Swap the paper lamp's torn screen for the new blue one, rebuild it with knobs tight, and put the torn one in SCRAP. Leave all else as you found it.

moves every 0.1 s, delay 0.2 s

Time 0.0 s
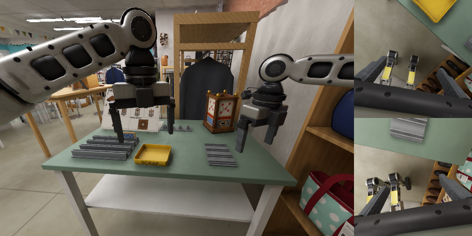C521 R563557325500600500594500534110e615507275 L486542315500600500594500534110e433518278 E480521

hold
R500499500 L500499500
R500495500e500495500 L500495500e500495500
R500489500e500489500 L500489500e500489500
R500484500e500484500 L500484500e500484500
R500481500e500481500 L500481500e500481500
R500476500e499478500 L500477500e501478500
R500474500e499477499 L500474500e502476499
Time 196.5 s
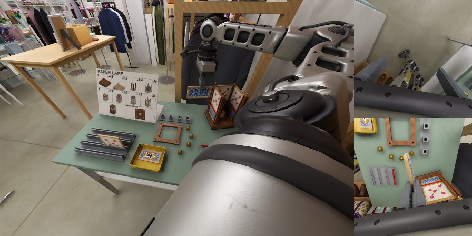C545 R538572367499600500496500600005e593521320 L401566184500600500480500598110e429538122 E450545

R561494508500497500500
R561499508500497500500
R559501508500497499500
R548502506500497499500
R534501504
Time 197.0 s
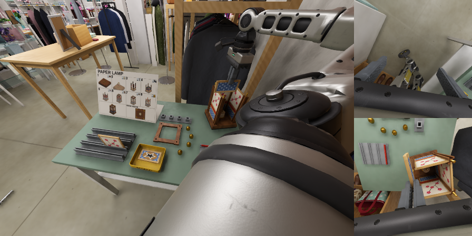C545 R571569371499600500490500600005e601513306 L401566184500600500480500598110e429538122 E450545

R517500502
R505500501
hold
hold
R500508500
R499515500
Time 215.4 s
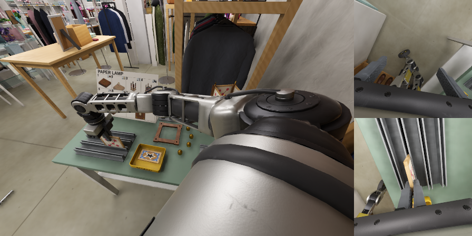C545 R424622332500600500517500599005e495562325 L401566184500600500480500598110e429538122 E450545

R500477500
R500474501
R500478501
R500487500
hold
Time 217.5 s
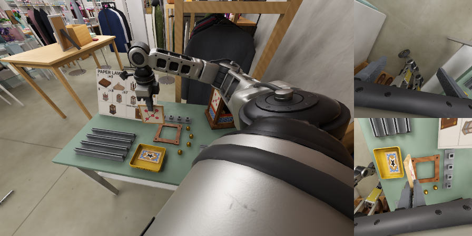C545 R483584347499600500505500600005e556546343 L401566184500600500480500598110e429538122 E450545

R558474516500497500500
R558474516499497500500
R557474515500497499500
R557474515500497499500
R557474516500497500500
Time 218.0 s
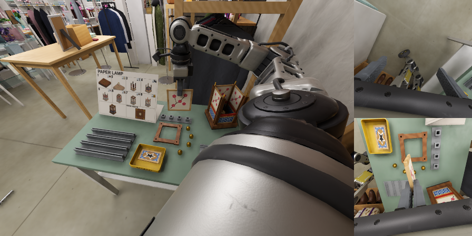C545 R514570356500600500500500600005e582532332 L401566184500600500480500598110e429538122 E450545

R558477516500497500500e529482470
R560482516500497499500
R561489516500497499500
R562495517500497500500
R562499517500497500500
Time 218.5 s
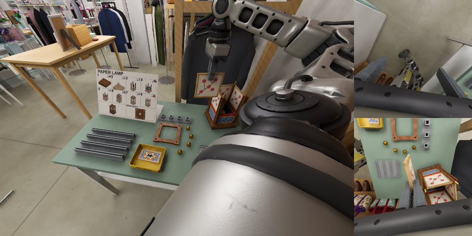C545 R545558364500600500494500600005e597522315 L401566184500600500480500598110e429538122 E450545

R560501516500497499500
R549502514501497499500
R535501510
R518500505
R505500502
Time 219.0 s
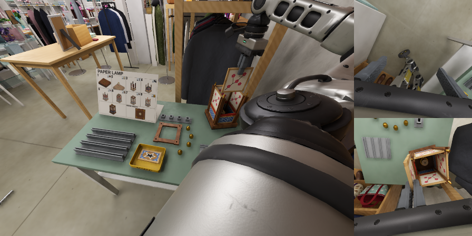C545 R575558372500600500489500599005e602519307 L401566184500600500480500598110e429538122 E450545

hold
hold
hold
R499508500
R499515500500499500500
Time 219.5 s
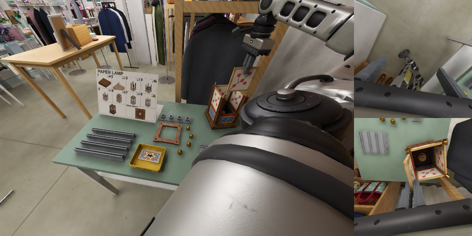C545 R578558373500600500489500599005e602518306 L401566184500600500480500598110e429538122 E450545

R499516500
R500514500
R500514500
R500512500
R500507500
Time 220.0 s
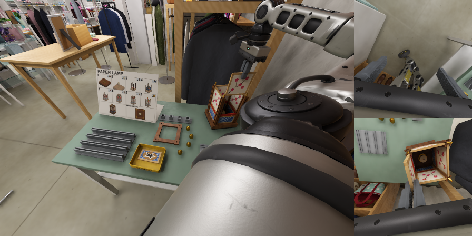C545 R578565373500600500488500599005e603519306 L401566184500600500480500598110e429538122 E450545

hold
hold
R500498500
R500491500e500502501
R500485500e500502501
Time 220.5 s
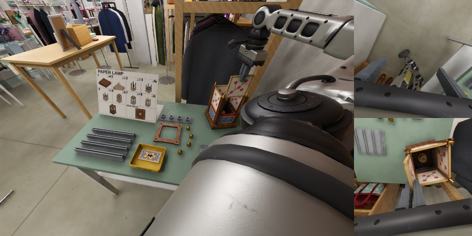C545 R578567373501600500488500599005e603519306 L401566184500600500480500598110e429538123 E450545

R500483500e499500502
R500485500e498500504
R500487500
R500492500
hold
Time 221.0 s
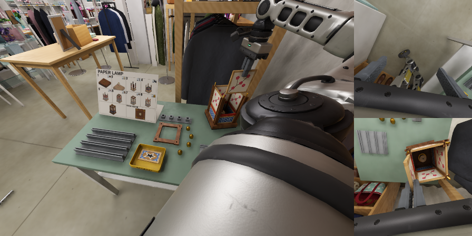C545 R578560373500600500488500599005e602520307 L401566184500600500480500598110e429538122 E450545

hold
hold
R500508500
R501515500
R501516500
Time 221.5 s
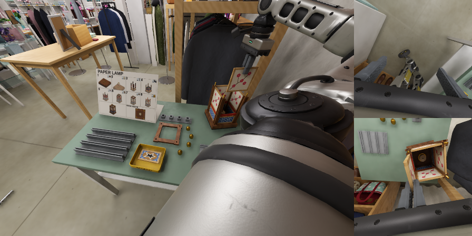C545 R578560373500600500488500599005e602520307 L401566184500600500480500598110e429538122 E450545

R500514500
R500514500
R500513500500501500500
R500507500
hold
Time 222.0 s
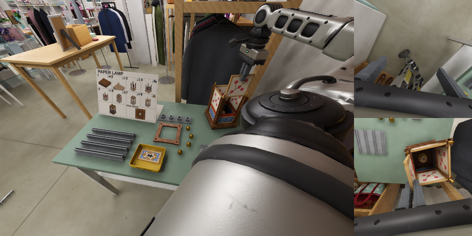C545 R578567373501600500489500599005e603520306 L401566184500600500480500598110e429538122 E450545

hold
R500498500
R500491500
R500485500
R500483500
R500485500
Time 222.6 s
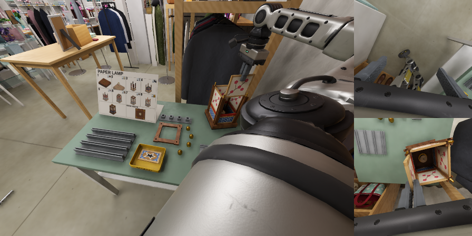C545 R578565373500600500489500599005e603520306 L401566184500600500480500598110e429538122 E450545

R500487500
R500492500
hold
hold
hold
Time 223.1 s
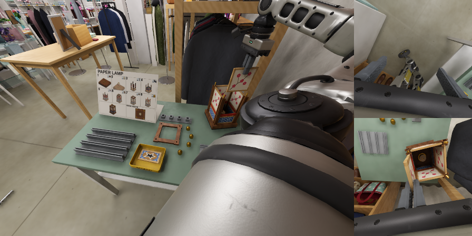C545 R578559373500600500489500599005e602519307 L401566184500600500480500598110e429538122 E450545

R501508500
R501515500
R501516500
R500514500
R500514500
R500513500
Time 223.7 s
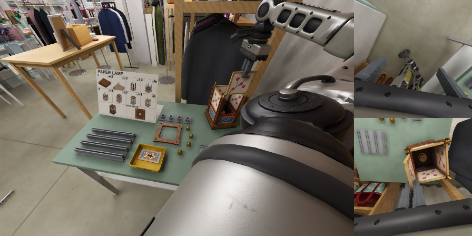C545 R578564373500600500489500599005e603520306 L401566184500600500480500598110e429538122 E450545

R500507500
hold
R500500500
hold
R500502500
R500512500
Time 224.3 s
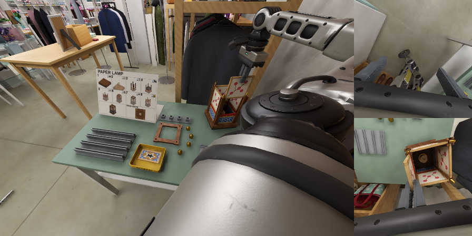C545 R578568373500600500489500599005e603520306 L401566184500600500480500598110e429538122 E450545

R500524500
R500532500
R500533500
R500533500
R500533500
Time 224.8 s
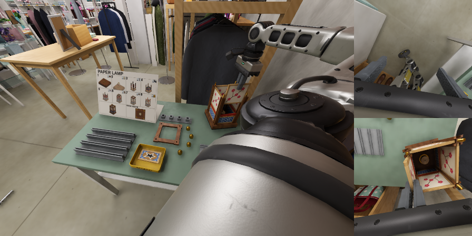C545 R578581373500600500489500599005e603521305 L401566184500600500480500598110e429538122 E450545

R500528500
R500522500
R500516501
R500511501
R500506500
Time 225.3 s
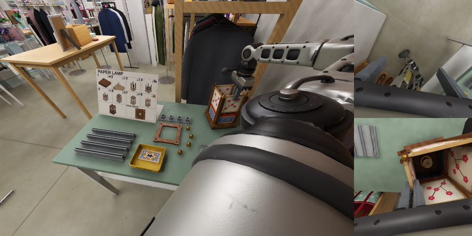C545 R578595373500600500489500599005e603522307 L401566184500600500480500598110e429538122 E450545

hold
hold
hold
R500500501500500500518
hold
hold
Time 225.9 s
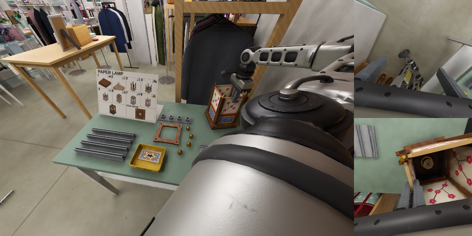C545 R578596373500600500489500599005e602523308 L401566184500600500480500598110e429538122 E450545

hold
R500491500
R500476500e503501495
R499464499
R497459498
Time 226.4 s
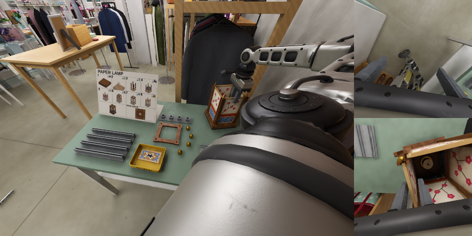C545 R578592373500600500489500599023e603523307 L401566184500600500480500598110e429538122 E450545

R484468494500501500519
R463485488500503500500
R448501484500504500500
R443509482499504500500
R445517482499504500500
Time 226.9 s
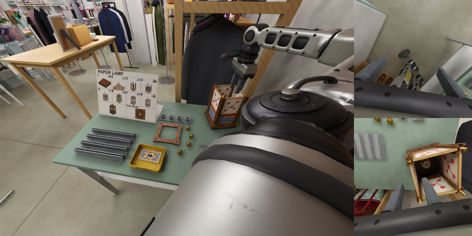C545 R567579369500600500492500600042e602521307 L401566184500600500480500598110e429538122 E450545

R448525483500505500500
R451533483500505500500
R453537484500504501500
R455539485500504501500
R456540486500505500500
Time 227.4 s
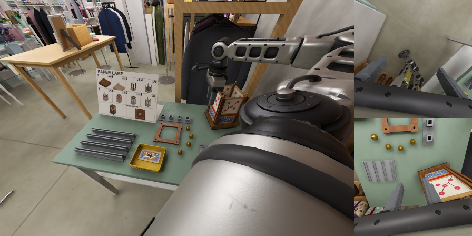C545 R539591360501600500500500600042e595526319 L401566184500600500480500598110e429538122 E450545

R456540485500505500500
R455539485500504501500
R455539485500504501500
R456540486500505500500
R456540486500505500500e459527519
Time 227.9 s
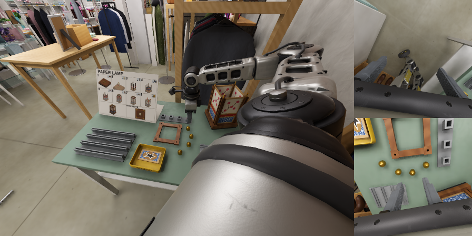C545 R515613352500600500508500600042e579538334 L401566184500600500480500598110e429538122 E450545

R456539486500504501500e457527515
R461533488501503501500
R471526489500503500500
R482516493500502500500
R492507497
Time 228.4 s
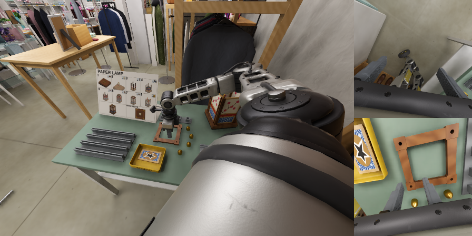C545 R493633345500600500516500599042e558552341 L401566184500600500480500598110e429538122 E450545

hold
hold
hold
hold
R501510501
R501520501
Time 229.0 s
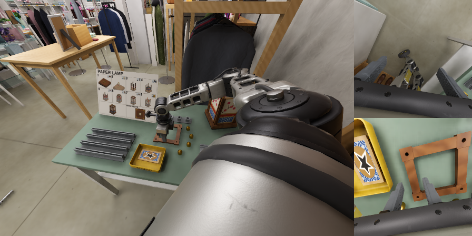C545 R489636344500600500517500599042e556553341 L401566184500600500480500598110e429538122 E450545

R500524500
R499520500
R500512500
hold
hold
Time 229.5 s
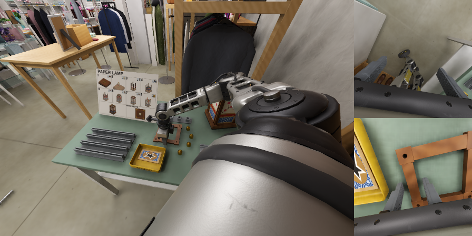C545 R490645344500600500517500599042e553558340 L401566184500600500480500598110e429538122 E450545

R500500500500500500460
R500500500500500500460
R500500500500500500460
hold
R500499500
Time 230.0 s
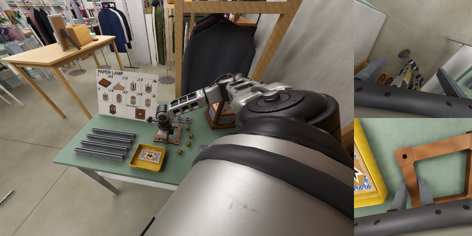C545 R489645344500600500517500599021e553558340 L401566184500600500480500598110e429538122 E450545

R500493500
R500487500
R500485500
R500486500
R500491500
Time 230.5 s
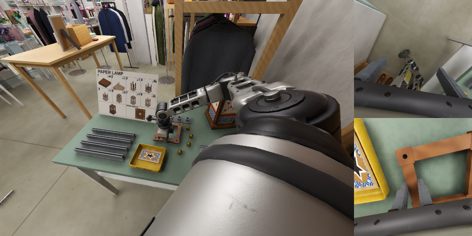C545 R490641344500600500517500599021e555556341 L401566184500600500480500598110e429538122 E450545

hold
hold
hold
R501484501
R505467502
R516457506500498500500
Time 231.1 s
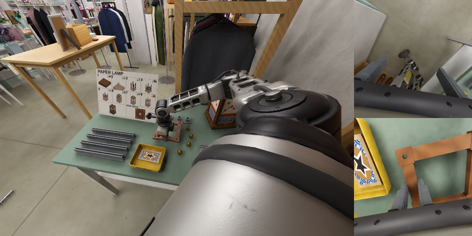C545 R490637344500600499517500599021e556554341 L401566184500600500480500598110e429538122 E450545

R528456509500497500500
R536454512500496500500
R540454513500496500500
R541454513500495499500
R540454513500495499500
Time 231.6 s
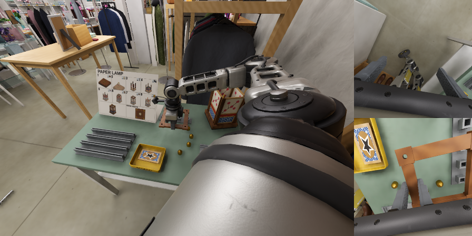C545 R507610350499600500511500599021e574540337 L401566184500600500480500598110e429538122 E450545

R540454513500496500500
R541455514500496500500
R542457514500495500500
R545461516500495499500e524490475
R550472517500496499500
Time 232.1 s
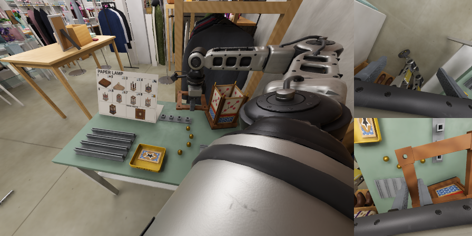C545 R527588356500600500503500600021e591528324 L401566184500600500480500598110e429538122 E450545

R555484518500496500500
R559494519500496500500
R560499520500495499500
R559501520500495499500
R557501519501496499500e508500486
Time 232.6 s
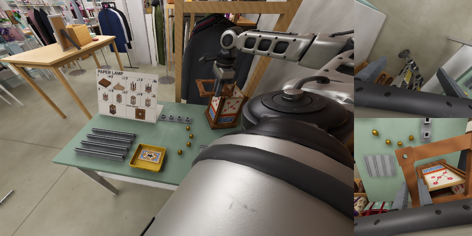C545 R556580366500600499494501600021e601524310 L401566184500600500480500598110e429538122 E450545

R547501516501497500500
R533501511501497500500
R517500506
hold
hold
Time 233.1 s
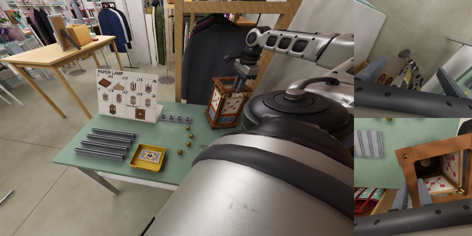C545 R578581373499600500489500599021e604523305 L401566184500600500480500598110e429538122 E450545

hold
hold
R499505500
R499510499
R499512499
R500510500
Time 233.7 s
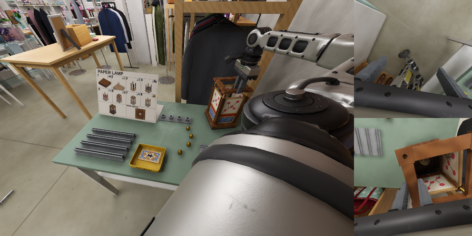C545 R578583372500600500489500599021e604523305 L401566184500600500480500598110e429538122 E450545

R499506500
hold
hold
hold
R500506500
R500510500
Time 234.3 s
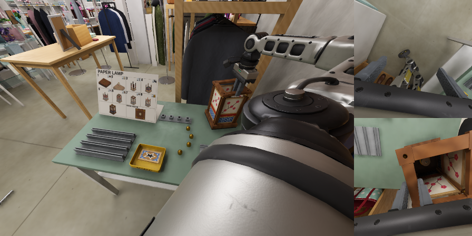C545 R578585373501600500489500599021e604524306 L401566184500600500480500598110e429538123 E450545

R500511500
R500511500
hold
hold
hold
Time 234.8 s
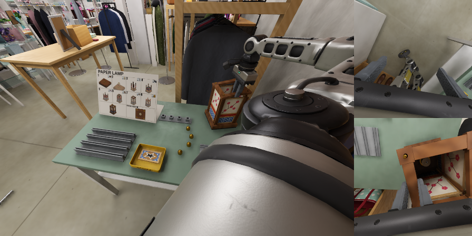C545 R578587373500600501489499599021e604524306 L401566184500600501480500598110e429538123 E450545

R500508500
R500506500
R500504500
R501502500
R501501500
R500501500
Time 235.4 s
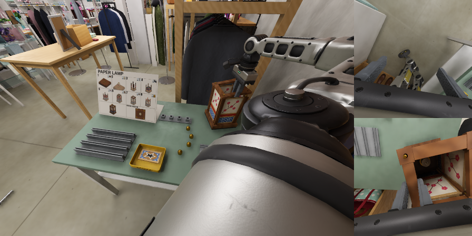C545 R578586373500600501489499599021e604524306 L401566184500600500480500598110e429538123 E450545

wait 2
R500500500
R500499500
R501499501
R502499501
hold
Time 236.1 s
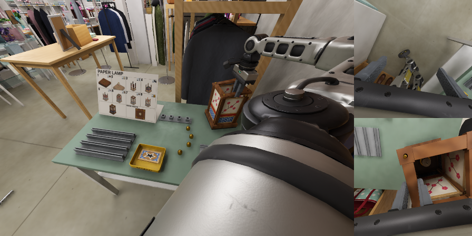C545 R578586372500600500489500599021e604524306 L401566184500600500480500598110e429538122 E450545

hold
hold
R500499500500500501500
R500498499500500502500
R500497499500500503500
R500497500500500503500
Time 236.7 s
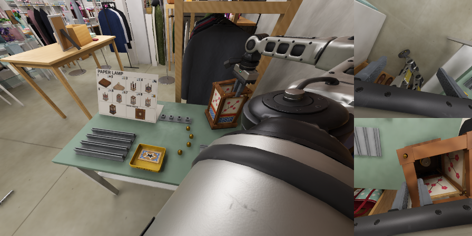C545 R578586372498600500488500599021e604524305 L401566184500600500480500598110e429538122 E450545

R500498500500500503500
R500498500500500503500
R500498500500501503500
R500498500499501502500
R500499500500500501500
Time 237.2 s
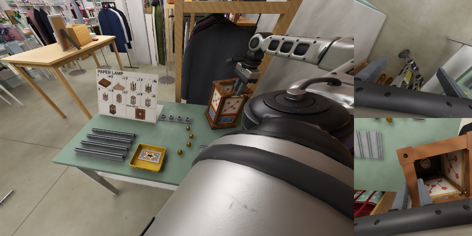C545 R578584372493600499489500599021e604524304 L401566184500600500480500598110e429538122 E450545

hold
hold
R501500499
R501501499502500500500
R501501499503500500500
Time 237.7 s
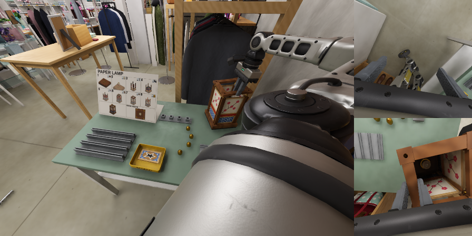C545 R578584372492600499489500599021e604524304 L401566184500600500480500598110e429538122 E450545

R501500499503500500500
hold
R500500500
hold
hold
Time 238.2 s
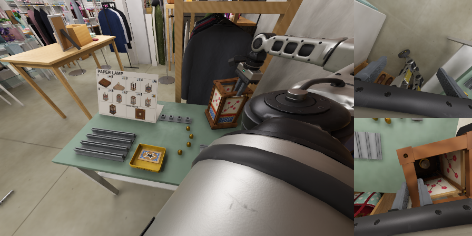C545 R579585372492600503489497599021e605524302 L401566184500600500480500598110e429538122 E450545

R500501500
R500502500
R500502500
R500502500
hold
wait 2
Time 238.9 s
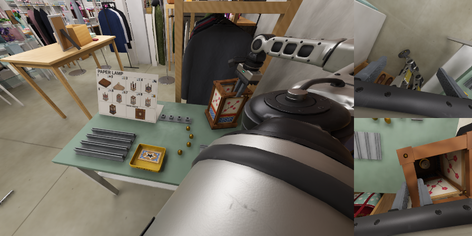C545 R579586372492600503489496599021e605524302 L401566184500600500480500598110e429538122 E450545

R499500501
R498500501
R497500502
R497500501
hold
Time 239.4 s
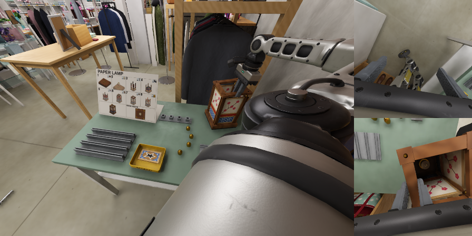C545 R578586372492600503489496599021e605524303 L401566184500600500480500598110e429538122 E450545

hold
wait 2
R500500501499500501500
R500501501499500502500
R500501500499500503500
hold
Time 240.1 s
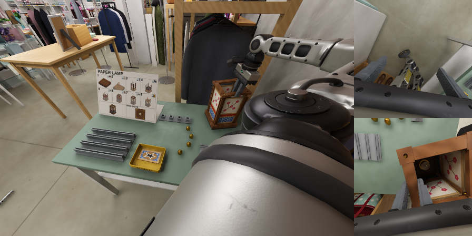C545 R577586373490599501489498599021e605524304 L401566184500600500480500598110e429538122 E450545

hold
hold
R500501500499500501500
R500501500499500502500
R500502501499500502500
R501503501
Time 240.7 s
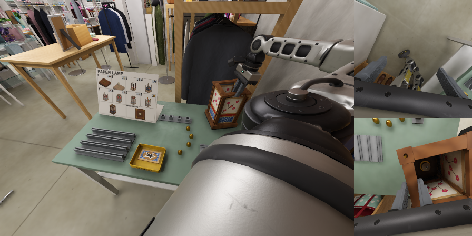C545 R577586372488599500489499599021e605525304 L401566184500600500480500598110e429538122 E450545

R500504500500500501500
R500504500
R500504500
R500504500
hold
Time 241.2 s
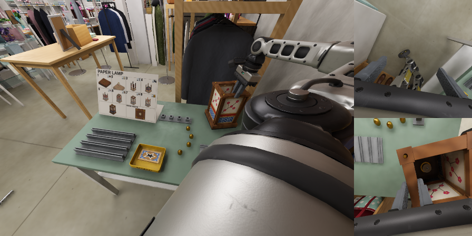C545 R578588373486599499489499599021e605525304 L401566184500600500480500598110e429538122 E450545

hold
hold
R500502500500500499518
hold
hold
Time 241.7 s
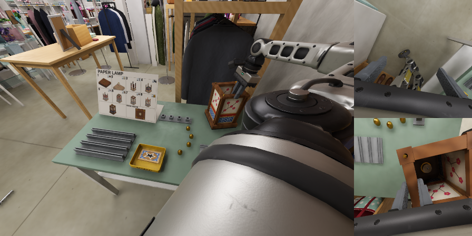C545 R577589373485599499489499599038e605525304 L401566184500600500480500598110e429538122 E450545

hold
R501491500
R501475500
R492469495500500500503
R477476486500500499500
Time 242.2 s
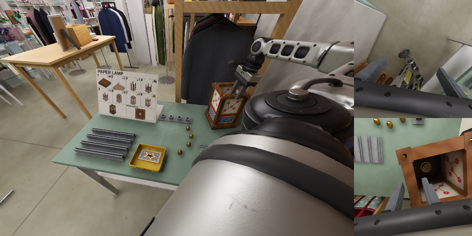C545 R578585373486599499489499599039e605525304 L401566184500600500480500598110e429538122 E450545

R463489477500500498500e502498495
R454500471499501498500e501501498
R451512470500502498500
R453524472500501498500
R458536474500501498500
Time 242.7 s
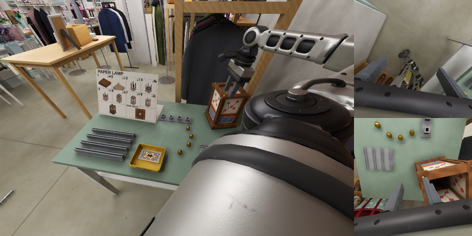C545 R558580361490599500490499600042e605523302 L401566184500600500480500598110e429538122 E450545

R464545478499501498500
R469549481499501498500
R471551482500501498500
R471551481500501497500
R471551481500501497500
